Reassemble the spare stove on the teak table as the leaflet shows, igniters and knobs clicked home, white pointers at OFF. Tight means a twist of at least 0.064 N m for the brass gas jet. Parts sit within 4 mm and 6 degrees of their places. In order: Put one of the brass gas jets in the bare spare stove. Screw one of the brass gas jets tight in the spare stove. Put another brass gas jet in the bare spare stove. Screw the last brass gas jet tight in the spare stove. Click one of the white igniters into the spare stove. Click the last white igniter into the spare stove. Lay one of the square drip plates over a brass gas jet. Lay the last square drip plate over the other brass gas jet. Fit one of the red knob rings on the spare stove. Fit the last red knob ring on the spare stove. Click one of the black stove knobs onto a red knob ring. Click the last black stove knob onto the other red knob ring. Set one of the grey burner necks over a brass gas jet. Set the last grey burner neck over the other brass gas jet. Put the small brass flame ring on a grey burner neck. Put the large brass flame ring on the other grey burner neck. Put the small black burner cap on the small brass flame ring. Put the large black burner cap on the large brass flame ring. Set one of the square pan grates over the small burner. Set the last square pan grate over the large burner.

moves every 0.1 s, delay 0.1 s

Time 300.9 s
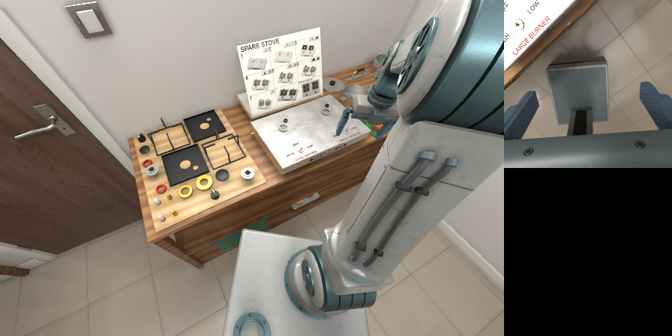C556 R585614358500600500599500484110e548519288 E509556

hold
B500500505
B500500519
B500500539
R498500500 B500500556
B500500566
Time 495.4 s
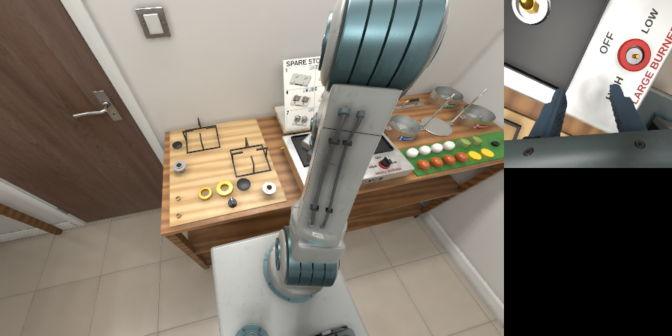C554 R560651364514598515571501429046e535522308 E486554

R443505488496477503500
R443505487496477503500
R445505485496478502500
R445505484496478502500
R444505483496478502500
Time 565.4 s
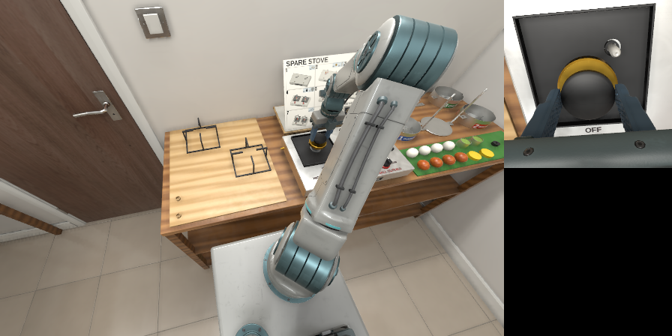C554 R572647395500600500598500521057e558535326 E486554

R500509500
hold
hold
hold
R500501500500500500511
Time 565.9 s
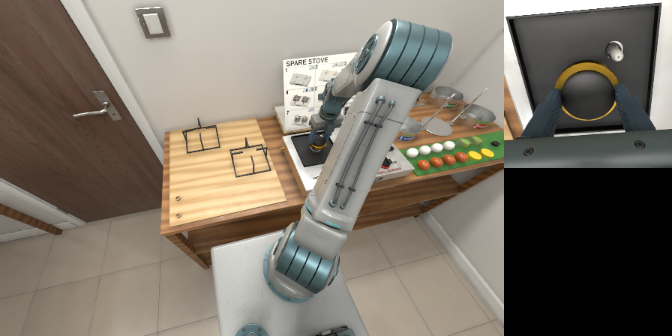C554 R572650395500600500598500521057e558537327 E486554

hold
hold
hold
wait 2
R496484501
R488470502e493488487
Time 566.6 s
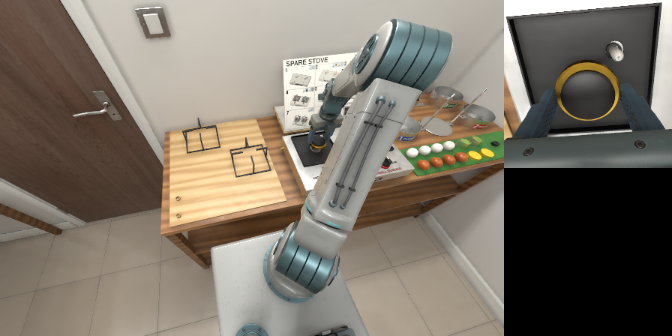C554 R572650395500600500598500521068e558537327 E486554

R471473504
R455489507
R445500510
R443502509500499500500
R443503508
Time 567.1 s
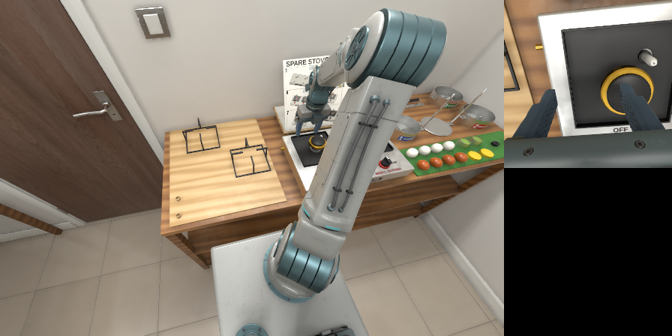C554 R555642397500600500598500521068e551533325 E486554

R443503509
R443504509
R444503509
R444503509
R444503509
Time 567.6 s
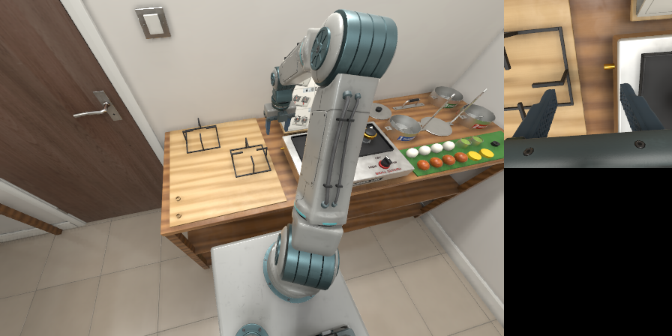C554 R526643402500600500598500522068e539535331 E486554

R444504508
R444503509
R444503509
R444503509500499501500e477516515
R444503508
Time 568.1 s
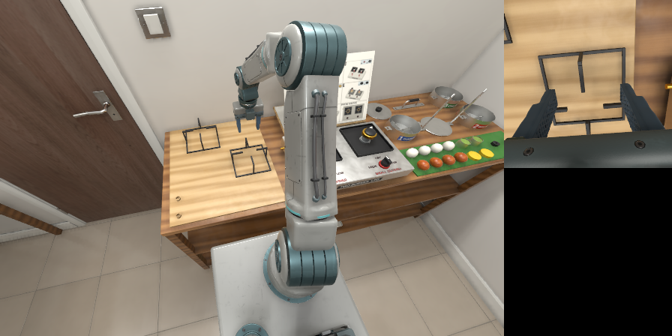C554 R496645407500600500598500522068e525540338 E486554

R444504509
R443504509
R444504509
R445503509
R445504509
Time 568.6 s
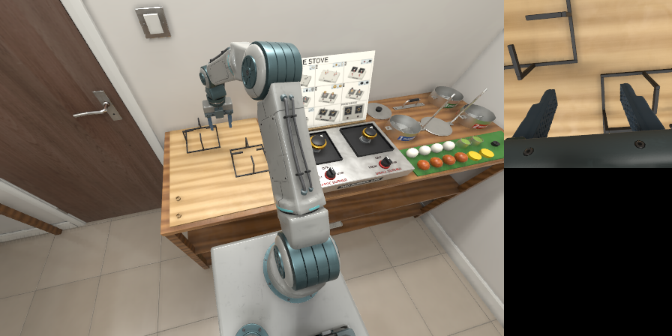C554 R467647411500600500597500523068e510550345 E486554

R449508508
R457514507
R474519504
R490520501
R499512500
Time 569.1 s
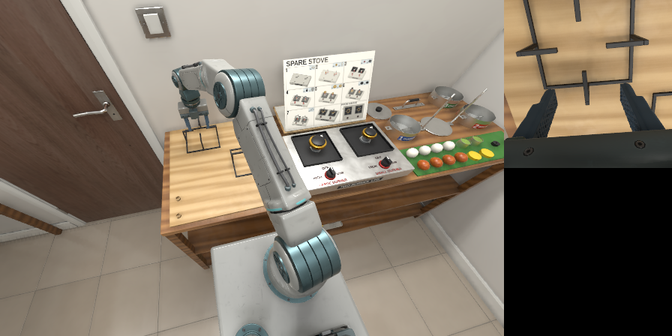C554 R443652415500600499597500523068e495565350 E486554

R501504500
hold
hold
hold
R500510500500500500460
R500520500500500500460
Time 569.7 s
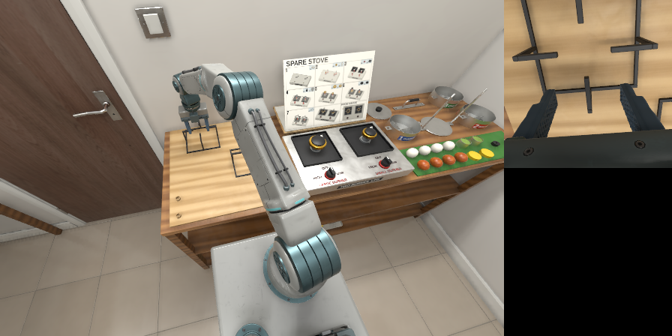C554 R443655415500600500597500523068e495566351 E486554

R500523500500500500460
R500517500
R500509500
hold
hold
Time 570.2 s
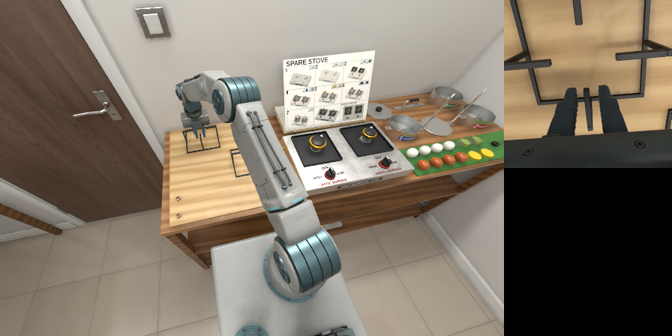C554 R443664415500600500597500523022e494570352 E486554

hold
R500499500500500500478
hold
hold
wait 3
R504483498
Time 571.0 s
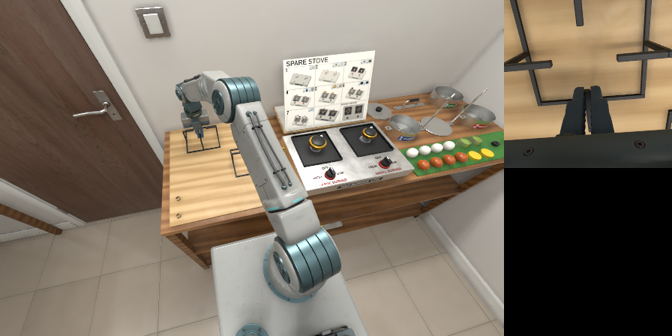C554 R443664415500600500597500523005e494570352 E486554

R509467495
R523459489
R536464482e530456483
R544469479e535456480
R545471478
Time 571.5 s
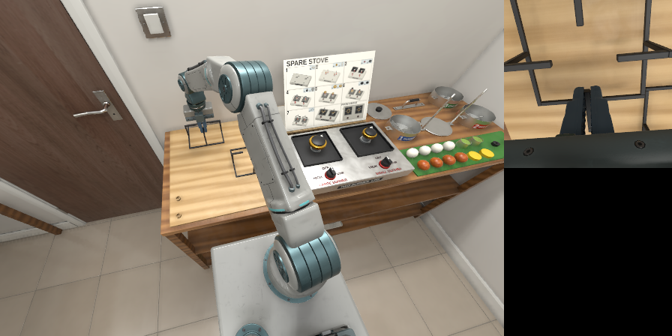C554 R452651411500600500597500523005e502557347 E486554

R547474479
R548475480
R550478482
R551479484
R552480485
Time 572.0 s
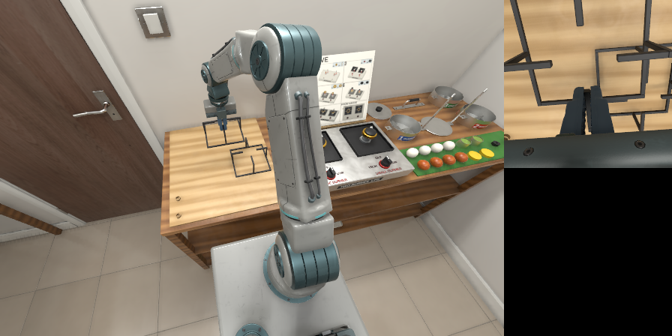C554 R476638400499600500597501523005e518538334 E486554

R553480487
R553480488
R553480490
R553480491
R554481493
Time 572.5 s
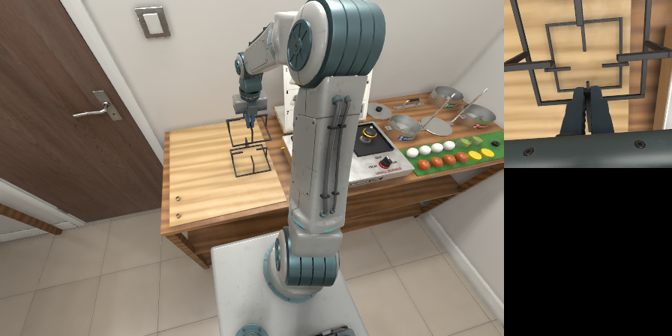C554 R504628393499600500597501523005e530528320 E486554

R555484494
R555488496500501499500
R556493497
R557497499
R558500499
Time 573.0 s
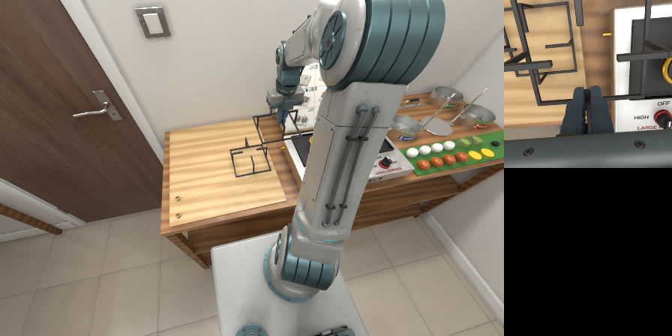C554 R532621390500600499597500522005e538524312 E486554

R557502501
R557503502
R556503503
R557502504e524507508
R557502506
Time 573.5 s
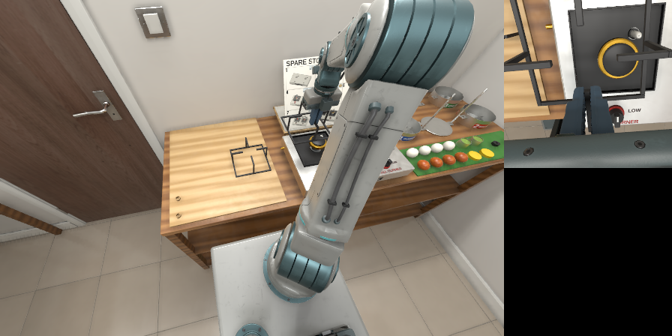C554 R562622391500600499597501522005e546526313 E486554

R557502506
R556503506
R556502506
R556502506501501500500
R557502506
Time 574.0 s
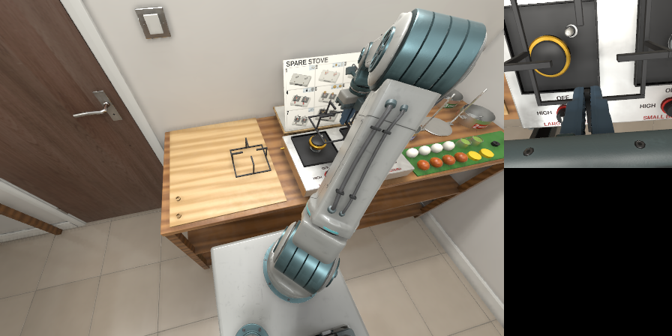C554 R592624394500600499597501522005e560532319 E486554

R556502506
R556502506
R556503506
R551508505
R543513505
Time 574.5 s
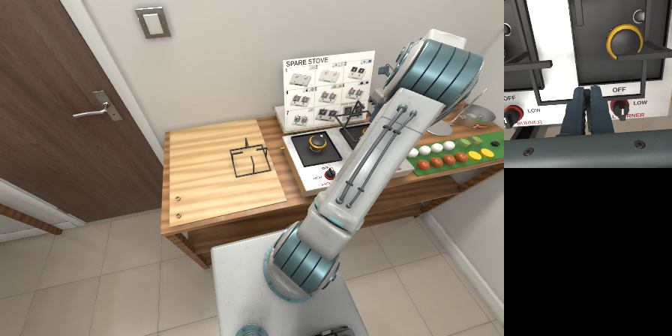C554 R621626397499600499598501522005e575544326 E486554

R526517503
R510518501
R500512500
hold
hold
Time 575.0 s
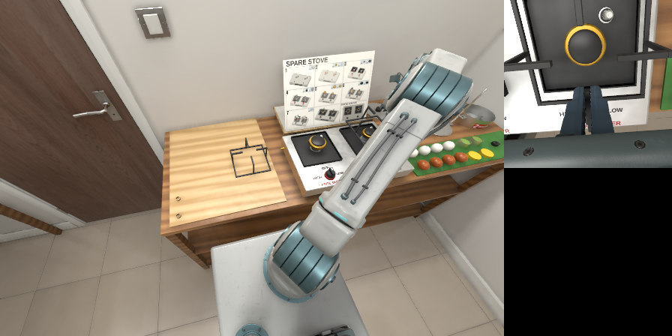C554 R633634398500600499598500522005e583554330 E486554

hold
hold
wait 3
R500508499
R500517499
R500523499
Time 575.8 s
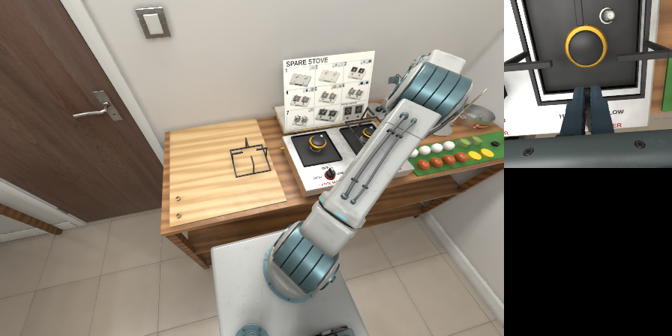C554 R633636398500600500598500522005e583554330 E486554

R499521500501500501500
R499516499
R500511499
R500509500
R499508501
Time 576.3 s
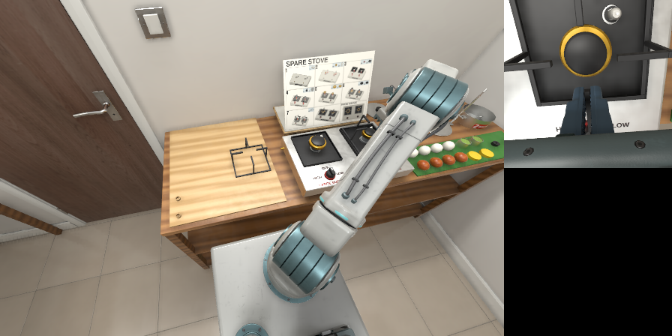C554 R633646398499600500598501522005e584557332 E486554

R499504500
hold
hold
R500499500
hold
hold
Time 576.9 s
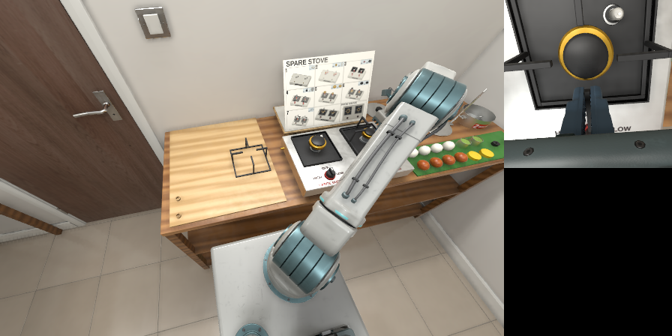C554 R633648398499600500598501522005e585557332 E486554

R500500500500500500517
hold
hold
hold
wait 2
R497482500
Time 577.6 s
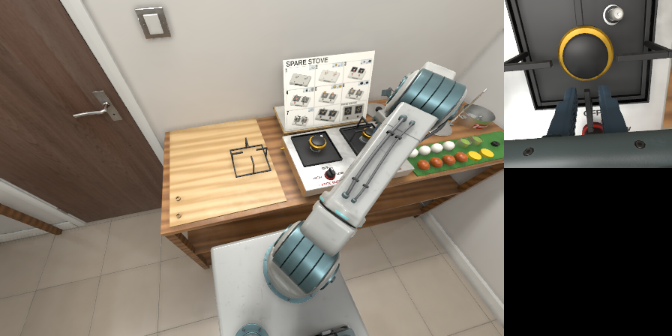C554 R633648398499600500598501522022e585558332 E486554

R491467499
R474469497
R456485494
R445496493
R442501492
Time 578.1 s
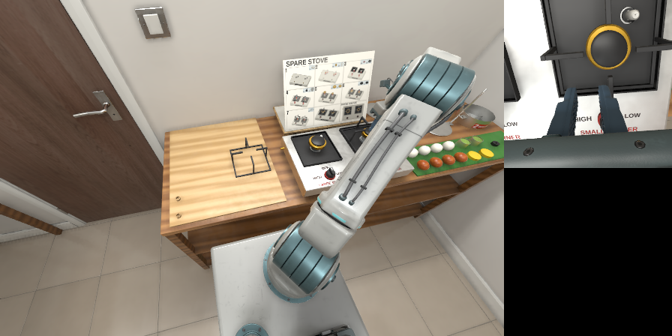C554 R623638397499600500598501521022e578548329 E486554

R442504492e474477489
R442504492e475480490
R442504492e474483491
R442503493e474485492
R442504493e475486493
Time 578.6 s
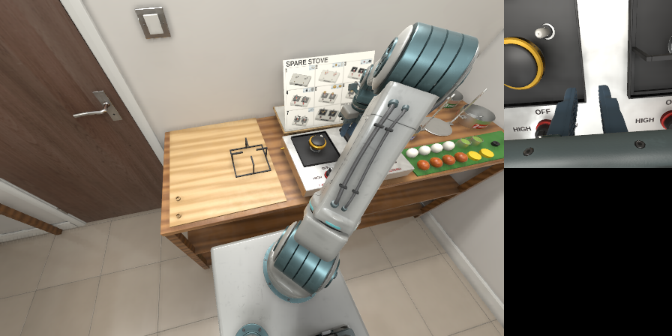C554 R593639393499600500598501521022e563536323 E486554

R442504492500499500500e475487494
R442504492e476489494
R442504492
R443504492
R443505492
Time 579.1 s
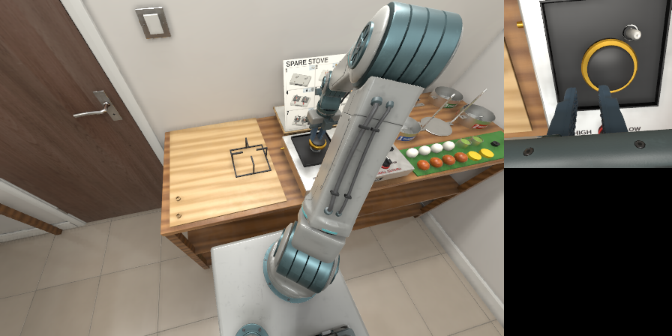C554 R563641389500600500598500522022e550530320 E486554

R442505493
R442506493
R443506492
R443506492
R442506492
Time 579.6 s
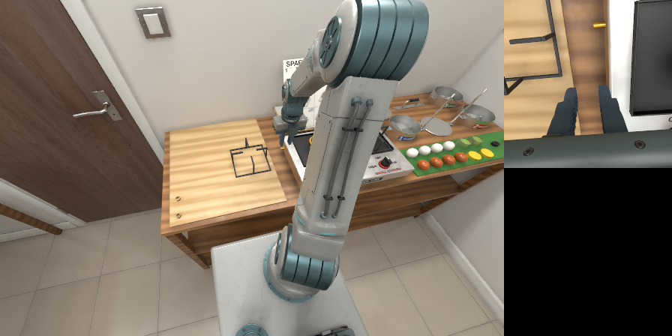C554 R533644385500600500598500522022e538527319 E486554

R443507492
R448511493
R456515494
R472519497
R489520499
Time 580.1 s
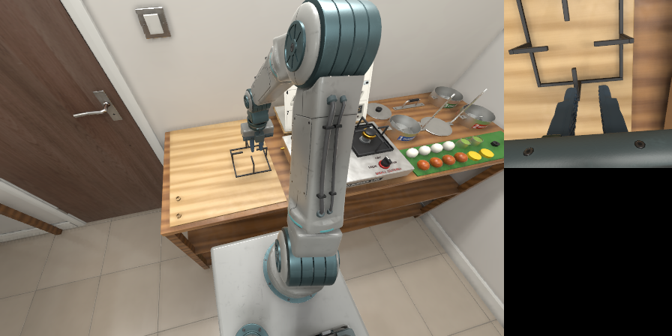C554 R505649381500600500598500522022e527529322 E486554

R499514500
hold
hold
hold
hold
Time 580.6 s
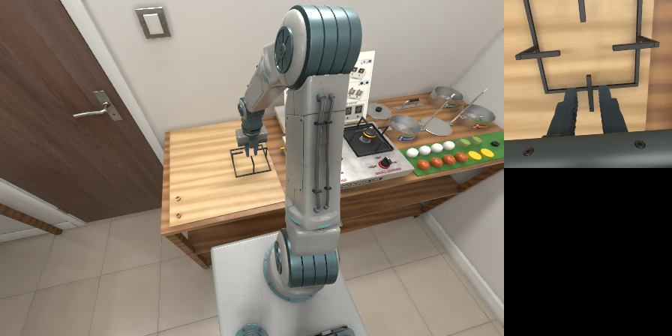C554 R502655381500600500598500522022e525531326 E486554

hold
hold
R500511500
R501521501
R501523501
R501517501
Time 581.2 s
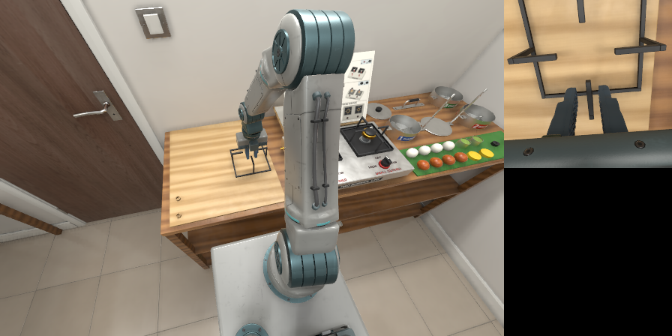C554 R502661381500600500597500522022e525533329 E486554

R500509500
R500503500
hold
hold
R500500500499500500478
